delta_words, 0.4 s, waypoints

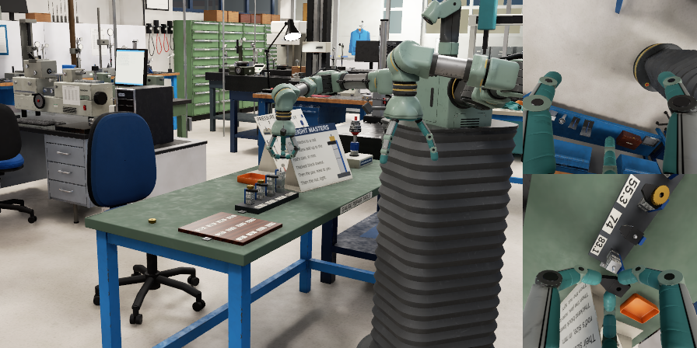R 86 437 2266, 0 100 0, -84 0 54, 26, tips 0 -21 132, 19 10 133, -19 10 132. L 357 278 1508, 0 100 0, -30 0 95, 142, tips 0 82 147, 71 -41 147, -71 -41 147. Base. Camera 582, 0 22 98, 100 -1 0

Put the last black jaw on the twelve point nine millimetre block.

R left 2 down 1 near 1 tipaway 0 close 14t500501499i494498496m505499498 L left 3 down 1 near 1 B501500501
